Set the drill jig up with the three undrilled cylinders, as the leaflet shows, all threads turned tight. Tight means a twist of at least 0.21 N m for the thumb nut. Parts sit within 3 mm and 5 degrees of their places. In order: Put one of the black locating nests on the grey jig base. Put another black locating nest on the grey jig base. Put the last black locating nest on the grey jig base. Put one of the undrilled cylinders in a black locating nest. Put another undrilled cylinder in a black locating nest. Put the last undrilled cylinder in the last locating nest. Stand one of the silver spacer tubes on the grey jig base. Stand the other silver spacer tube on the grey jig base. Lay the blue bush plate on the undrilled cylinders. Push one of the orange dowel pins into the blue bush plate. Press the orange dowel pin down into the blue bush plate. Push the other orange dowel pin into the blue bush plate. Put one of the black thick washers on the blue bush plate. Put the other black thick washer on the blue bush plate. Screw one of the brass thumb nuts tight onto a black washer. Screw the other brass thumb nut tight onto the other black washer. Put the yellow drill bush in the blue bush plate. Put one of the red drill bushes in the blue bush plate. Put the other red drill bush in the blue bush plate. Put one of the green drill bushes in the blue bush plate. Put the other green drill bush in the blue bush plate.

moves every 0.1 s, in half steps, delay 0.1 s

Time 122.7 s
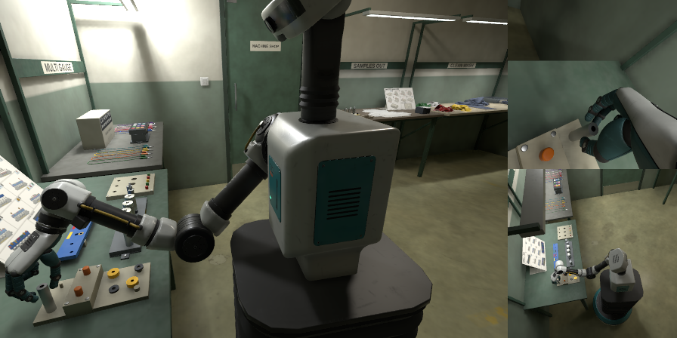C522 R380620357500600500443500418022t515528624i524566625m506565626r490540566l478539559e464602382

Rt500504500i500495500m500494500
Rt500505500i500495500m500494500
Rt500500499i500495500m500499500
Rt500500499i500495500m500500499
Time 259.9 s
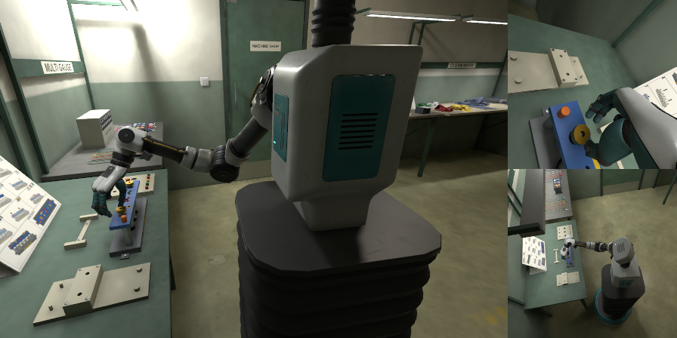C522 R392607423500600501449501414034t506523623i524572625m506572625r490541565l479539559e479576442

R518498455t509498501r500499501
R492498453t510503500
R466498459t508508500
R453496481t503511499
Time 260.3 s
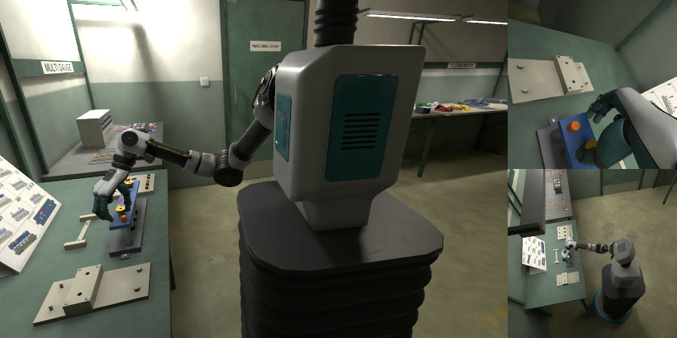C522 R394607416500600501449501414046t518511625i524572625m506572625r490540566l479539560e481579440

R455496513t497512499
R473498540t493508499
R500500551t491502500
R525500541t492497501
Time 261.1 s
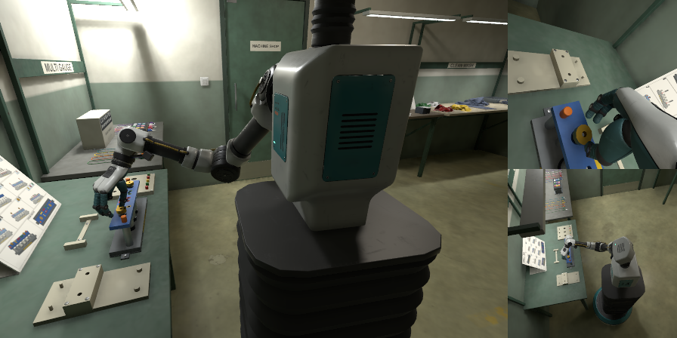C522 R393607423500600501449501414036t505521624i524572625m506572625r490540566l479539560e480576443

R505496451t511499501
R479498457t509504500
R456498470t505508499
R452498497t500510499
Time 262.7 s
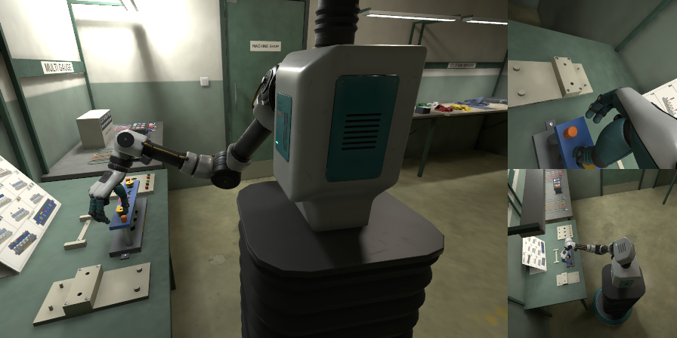C522 R394607415500600501449501414046t520511625i524572625m506572625r490540566l479539560e479579437

R473498540t494510499
R500498551t488503499
R526500543t489496500
R540500523t490488502
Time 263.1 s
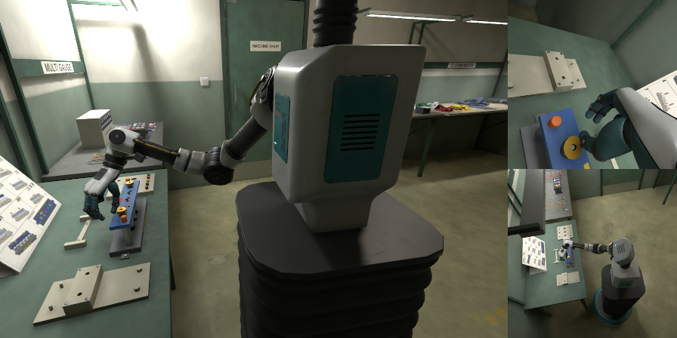C522 R387607419500600500449501414023t521534622i524572625m506572625r490540566l479539560e474575437

R547500501t496483503
R541500480t502482504
R532502462t509485503
R506500453t512495502
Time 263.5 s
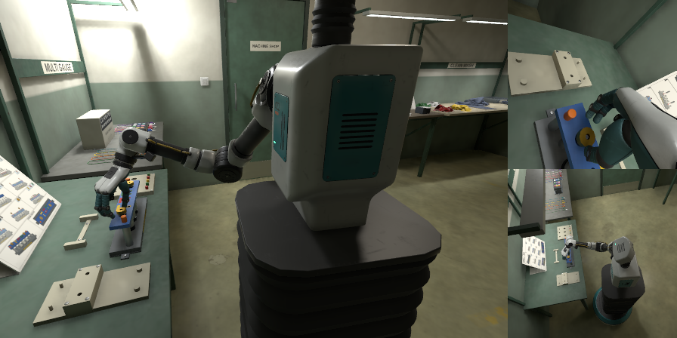C522 R395607421500600501449501414042t505515624i524572625m506572625r490540566l479539560e481577443

R479500452t511502501
R459498471t506507500
R452498501t501512500
R462496527t495516499
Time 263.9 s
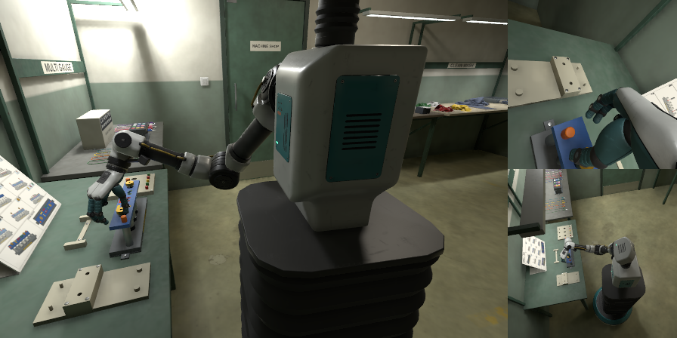C522 R392607415501600501449502414051t526506625i524572625m506572625r490540566l479539560e478579436

R481496543t490519499
R501498542t484519499
R516498532t479516499
R524496513t476510500
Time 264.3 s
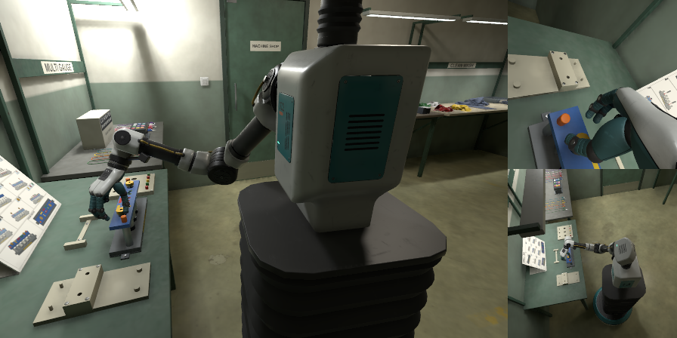C522 R391608421501600500448501414034t538523622i524572625m506572625r490540566l479539560e476576439

R526494494t475504500
R518494478t477500500
R503496465t476498499
R483496461t478498498
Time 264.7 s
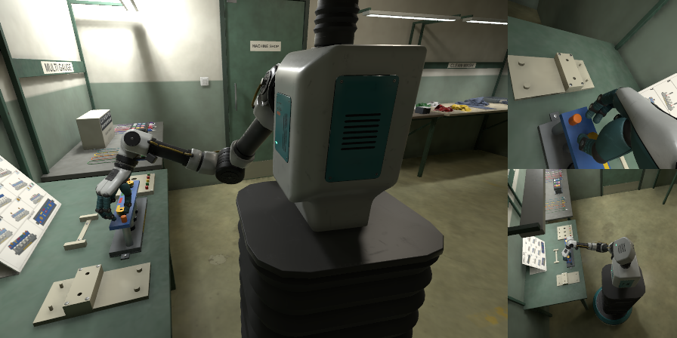C522 R396608419501600501449501414030t519527623i524572625m506572625r490540566l479539560e482578443

R461494466t481500498
R448496485
R445496516t482512497
R459496540t478517496
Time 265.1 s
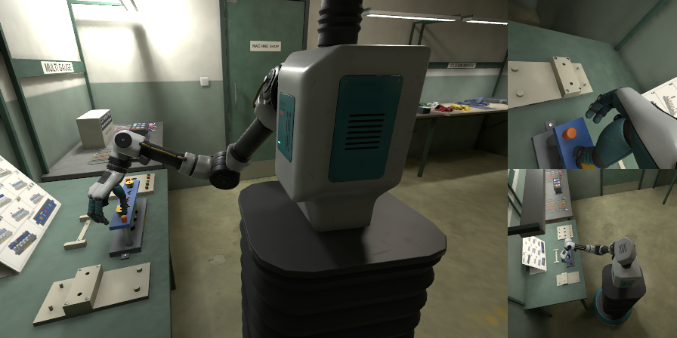C522 R392608415502600501448502414046t522511625i524572625m506572625r490540566l479539560e478579435

R481496552t475519496
R500498545t471517496
R512498530
R515498522t467505497
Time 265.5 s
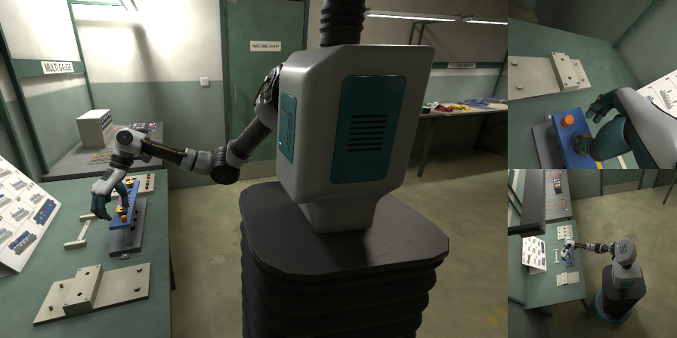C522 R393608420502600500448501415029t531529623i524572625m506572625r490540566l479539560e477576439

R511498528t468499497
R506496530t469494498
Rt470488499
Rt470486499
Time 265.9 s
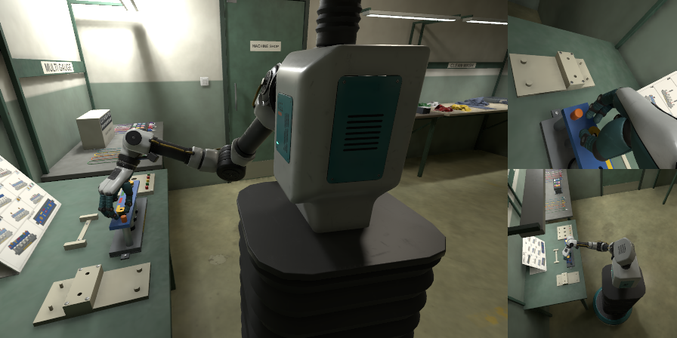C522 R397608423501600501449501414027t516530623i524572625m506572625r490540566l479539560e483576445

Rt492493499
R499498494t514496503
Rt519505504i499495500m500495500
R505496493t515505502
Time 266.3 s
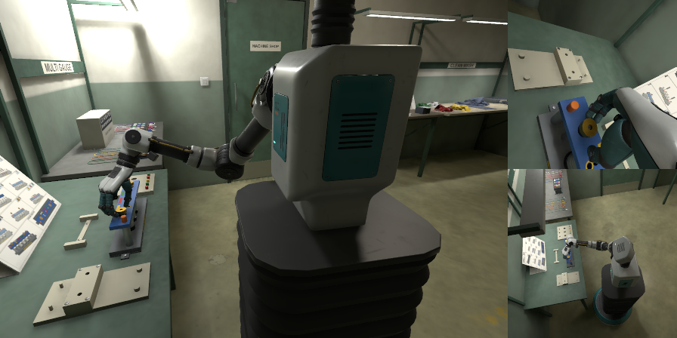C522 R395608425500600501449501414036t504521623i524572625m506572625r490540566l479539560e482575446

R504496494500504500500t507505501i500495500m500495500
R503498496500506500500i500495500m500495500
R501498497500506500500t501500500i500495500m500495500
R501498497500504500500i500495500m500498500
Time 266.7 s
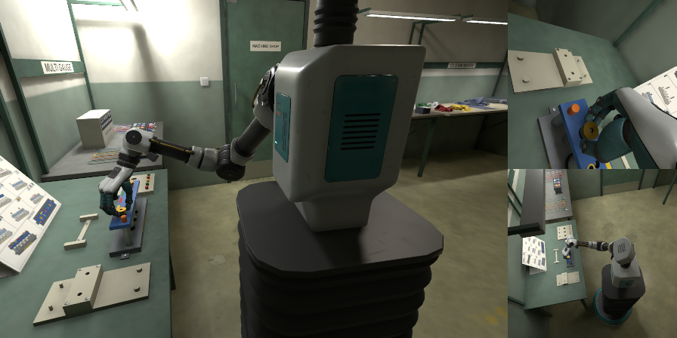C522 R395608424500600501447501415025t514525625i524565625m506566625r490540566l479539560e483576446

R501496497500508500500t501502500i500499500m500499500
R502496499500526500500t502516496i499495498m500494497r500500498l500500499
R503496501501544502500t503526492i498490497m500489496r500500497l500500497
R502496499501554502500t503527491i498489496m499488495
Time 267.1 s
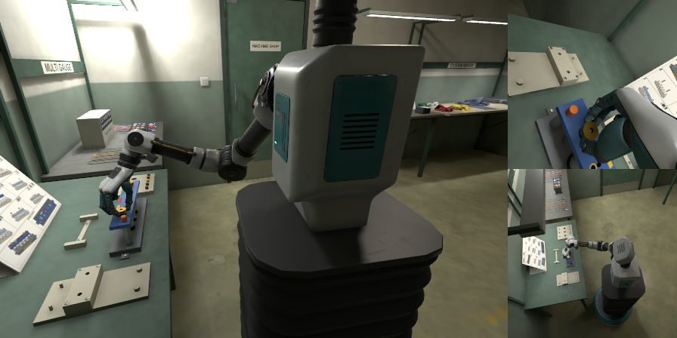C522 R395608424501600500438501422021t515527624i524562625m506564625r490540565l479539559e484577446

R501496497501558502500i498488496m499487495r500500497l501501497
R501496497500558500500t502524492r500500497
R501496497500558500500r500500497l501501498
R502496499500558500500r500500497l500500498
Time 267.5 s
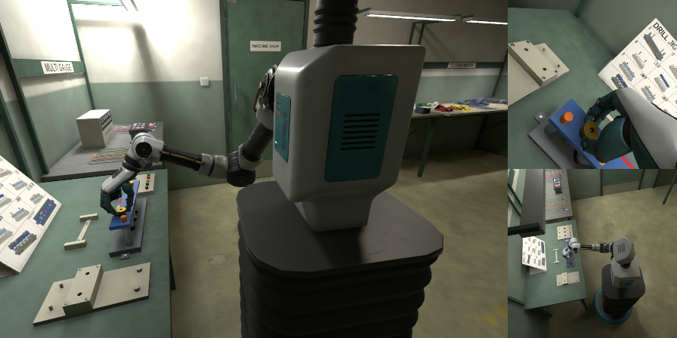C522 R395608424500600500413500451020t515528624i524562625m506565625r490540561l479540555e491581444

R502496499500554500500
R502496499500536500500r500501497l500500498
hold
hold
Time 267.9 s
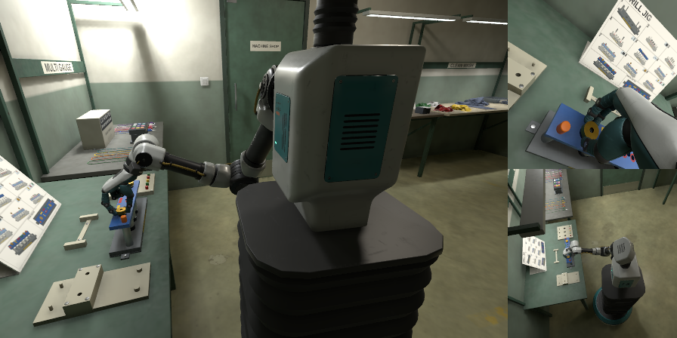C522 R395608424500600500402500478020t514528624i524562625m506565625r490540559l479540553e493586437

Rt504528490i498487495m499485494r500501499l500501499
Rt505531488i498485495m499484493r500501499
R502496499502508499500t505534486i497483494m499482492r500501499l500501499
R502496499502524499500r500501499
R502496499502538499500
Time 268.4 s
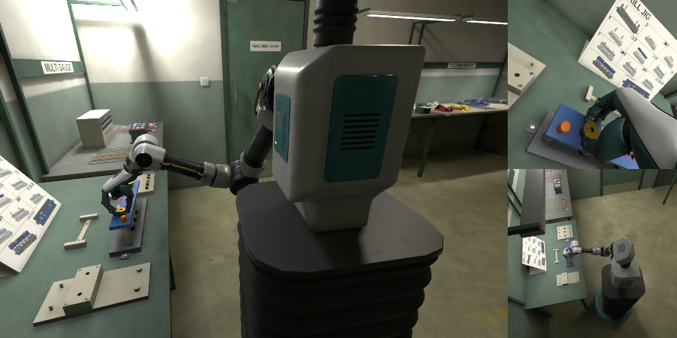C522 R395608424500600500402500481019t514529624i524562625m505564625r490542557l478541552e493586436

R502496499501542502500r499501499
R503496501500542500500
R503496501500544500500
R503496501502536499500
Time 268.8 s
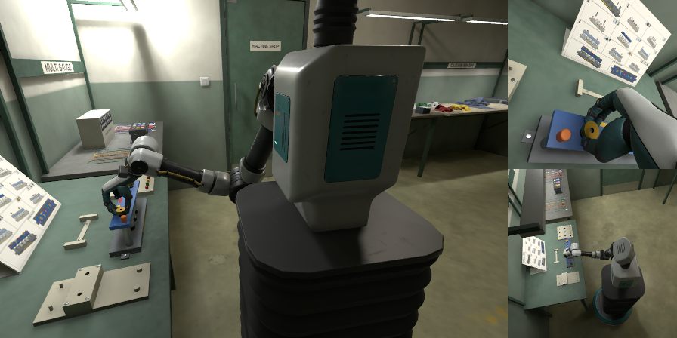C522 R395608424500600500400500507019t514529624i523562625m505564625r490543556l478542551e493589428

hold
R504496500502506499500
hold
hold
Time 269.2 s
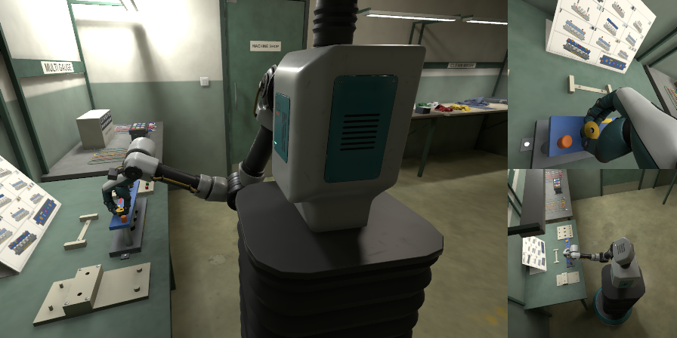C522 R395608424500600500403500523019t513529624i523561625m505565625r489543556l478542551e492591423

R505496502500518500500
R505496502500538500500
R504496500502550499500
R504496500502548499500
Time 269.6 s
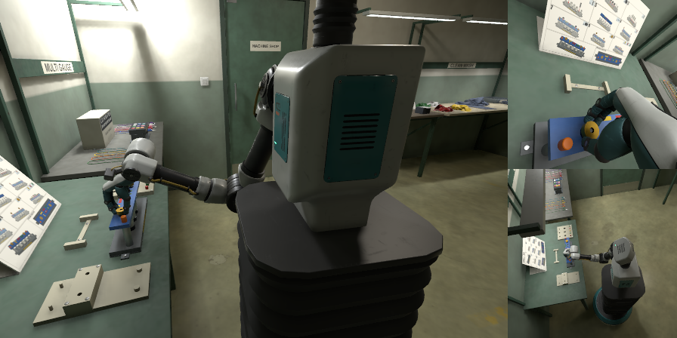C522 R395608424500600499406500534019t513529624i524561625m505565626r489543556l478542551e492591419

R505496502502532499500
Rt509533486m500480490
hold
hold
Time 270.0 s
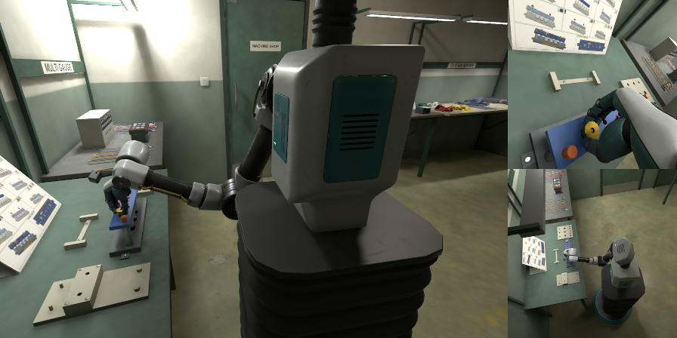C522 R394608424500600500415500553019t510529624i524561625m506566626r489543556l478542551e490591412

R504496498500500500500
Rt511533486i497484493
hold
hold
R504496498500500500500
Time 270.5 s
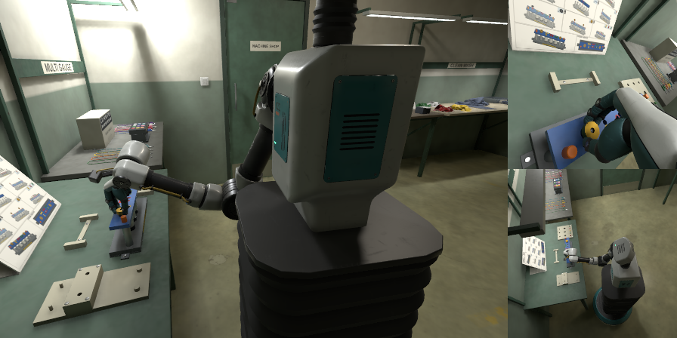C522 R394608424499600500415499553019t511529624i524560625m506565625r489543556l478542551e490591412

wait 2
Rt512534486
Rt509524492i498489496m499486494
R504496500501498497500t503507499i499497499m500496499
R505496502501488497500t500499500i500501500m500501500
R505496502501450497500t500497500i500503500m500503500
R505498502499412498500t500495500i500506500m500505500r500500501
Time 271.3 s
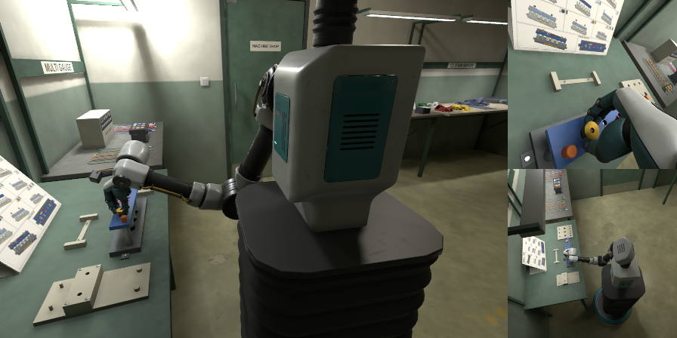C522 R394608424500600500414500550022t511527624i524562625m506567626r489543556l478542551e490591413

R505498502500390500500t502494500i500509500m500506500r501497503l500500503
R504496498500384500500t503496500i500508500m500502500r500498506l500499504
R503496496498382501500t503499500i500503500r500499504l501497504
R502494495497390499500r500500503l501498504
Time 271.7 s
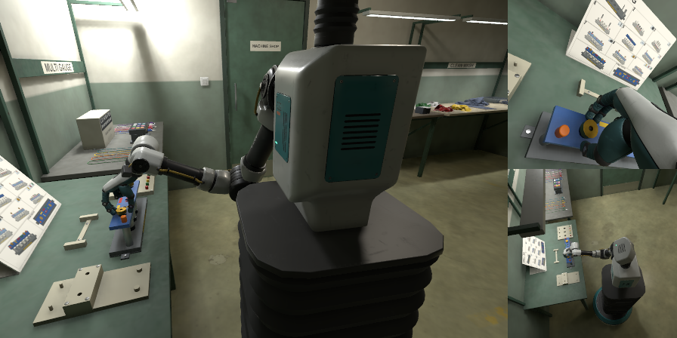C522 R395608425501600501401501487035t513522624i524571625m506572626r490540559l478541554e493587434

R500494496498426501500t501501500r500500502l501499504
R499494494498466501500r500500502
Rr500500502
Rr500500502l500500501
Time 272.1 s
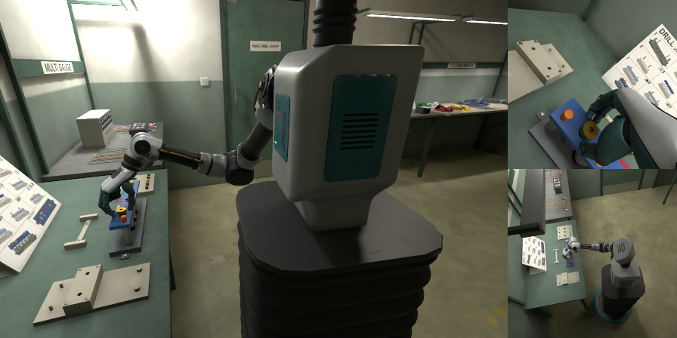C522 R395608425500600501420501440034t515522624i524571625m506571626r490540563l479539559e489580445

R504496498498500501500r500500502
R502496499
Rr500500501
R502496499500502500500t500505500i500495500m500494499
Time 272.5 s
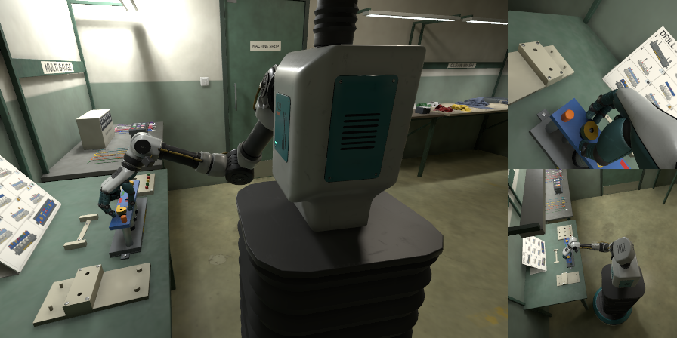C522 R395608424500600500421500439034t515522624i524571625m506571626r490540565l478539560e490580446

R502498499
R502498499500504500500t500505500i500495500m500495500
R500498500500506500500t500499500i500495500m500495500
R502498499500506500500t500499500i500495500m500501500
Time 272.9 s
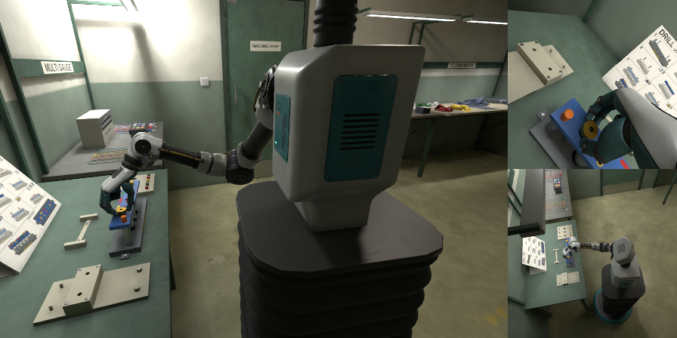C522 R395608425500600500420500440026t515526624i524567625m506566625r490540566l478539560e490580446

R502498499500506500500t500502500i500499500m500499500
R502498499500516500500t501515496i499494498m500493497r500500499l501500499
R502496499500534500500t503527491i498488495m500487494r500500497l501500497
R502496499503550501500m500488495
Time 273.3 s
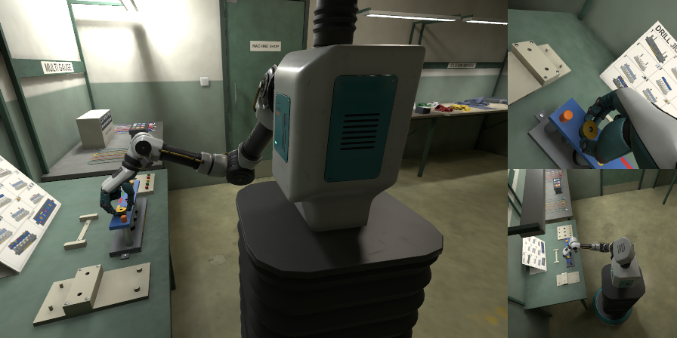C522 R395608425500600500416500445023t515527624i524564626m506565625r490540566l479539559e490580445

R502496499503556501500i498488496m499487495r500500497l501500497
R502496499503558501500t505526491i497487496m499485494r500500497
R500496500500558500500t508529489i497486496m498482493l500500498
R501496502500560500500t511533487i497486495m498480491r500500497l500500498
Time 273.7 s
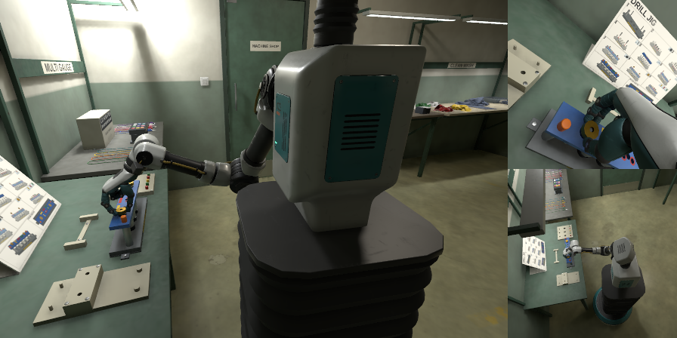C522 R395608424500600500403500478020t510529623i524561625m507566625r490540562l479539556e493586437

R502496504502560499500l500500498
R502496504502548499500t513533486r500501497l500501498
R502496504502526499500t514532486l500501498
hold
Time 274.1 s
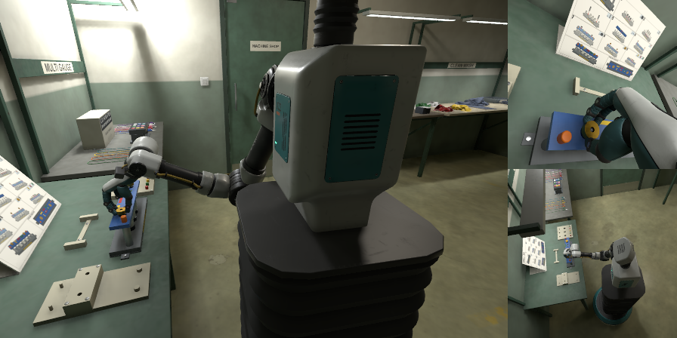C522 R395608424500600500401500514017t507531623i525560625m505566625r490540558l479539553e493590426

Rt516531487r500501499l500501499
Rt517531486i496486494
R502496499500500500500
Rt518532486i495486494r499501499l500501499
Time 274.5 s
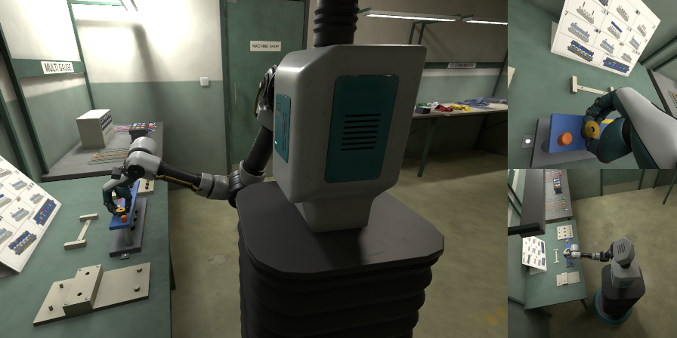C522 R395608424500600500402500517017t508531623i526560625m505566625r490541557l478541552e493590425

hold
hold
R501496497500500500500
hold
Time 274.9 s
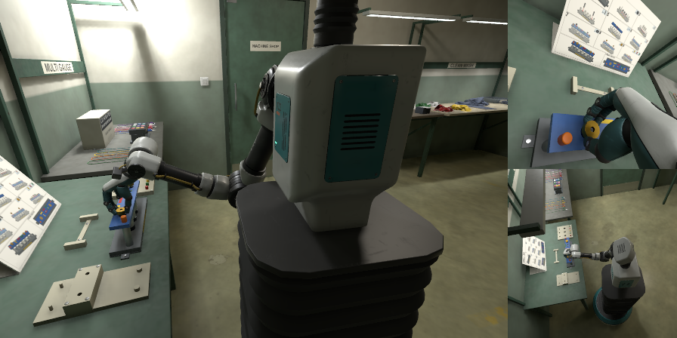C522 R395608424500600499401500517018t510530623i525561625m505566625r490542556l478542551e493590425

Rt517532486r500501500
hold
R501496497500500500500
hold
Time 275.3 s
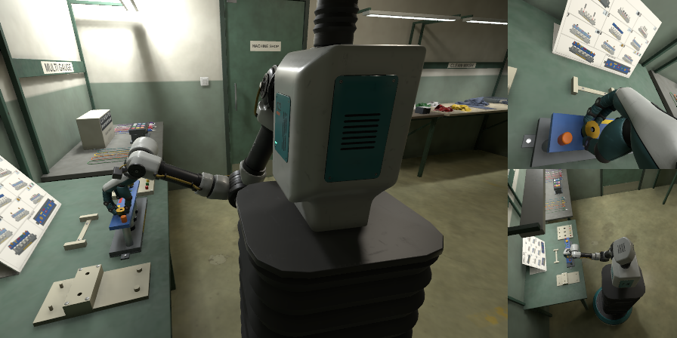C522 R395608424500600499401500516018t512530624i524561625m504566625r490543556l478542551e493590425

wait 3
Rt510519494i498491497m501488495
Rt501502500i500499500m500499500
Rt500498500i500502500m500502500
Rt501497500i500504500m500503500
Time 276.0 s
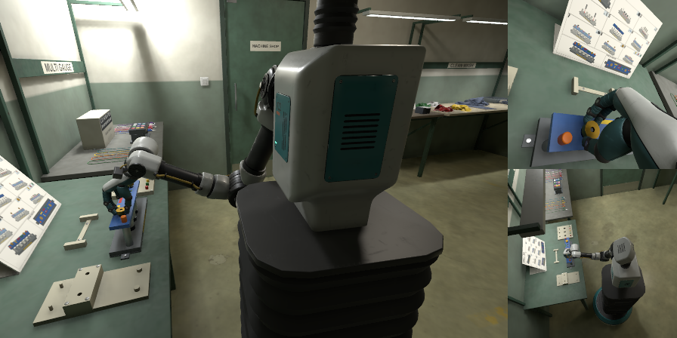C522 R395608424500600499401500515019t512529624i525561625m505566626r490543556l478542551e493590425

Rt502491500i500510500m500508500r500499502l500499501
Rt503491500i500511500m501509499r500497503l500498504
Rt502494500i499508500m501504499r500498506l501497504
Rt501499500i499502500m501499499r500499504l501499505
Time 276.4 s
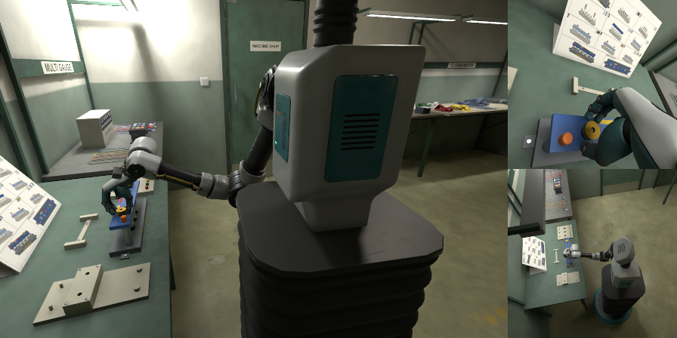C522 R395608424500600499401500516037t514521624i525571625m505575626r490541558l478541552e493590425

R502490499502502499500m501497500r500500503
R502472504504506498500r500500502l501500503
R500454496502508499500r500500502
R503444474500510500500r500500502l500500502
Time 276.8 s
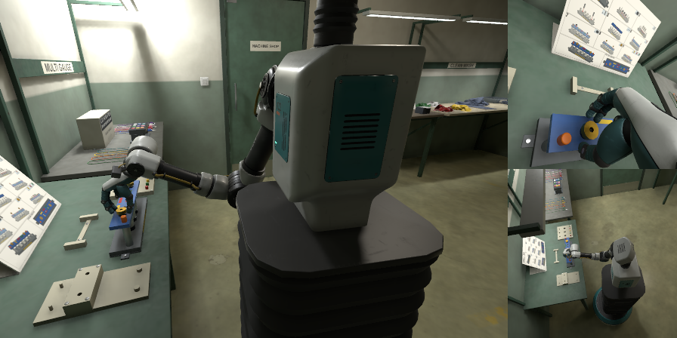C522 R395606424501600500402501517039t515520624i524573625m506573625r490540563l479539557e492590424

R505448446500514500500r500500502
R506458426502518499500r500500502l500500501
R504470422502518499500
R504480436500514500500
